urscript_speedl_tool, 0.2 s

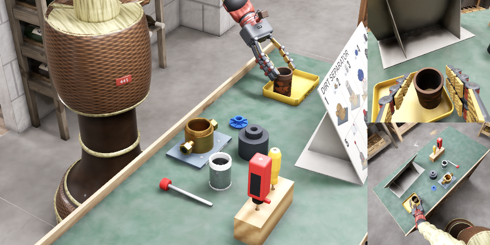R 281 1004 1692, 50 55 -67, -80 0 -59, 68. Camera 1102, -2 58 81, 100 3 0

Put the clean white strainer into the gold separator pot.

speedl(in_tool([0.000, 0.000, 0.000, 0.00, 0.00, 0.00]), a=5)
rq_move(117)
